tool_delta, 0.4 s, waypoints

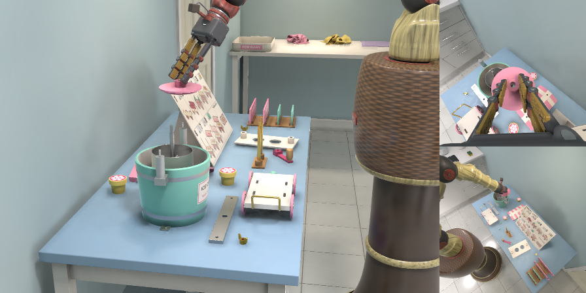R -104 303 1482, -52 77 -38, -60 -1 80, 30. Base. Camera 662, 0 33 95, 100 0 0

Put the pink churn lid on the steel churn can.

R543416578512501487471 B500500500
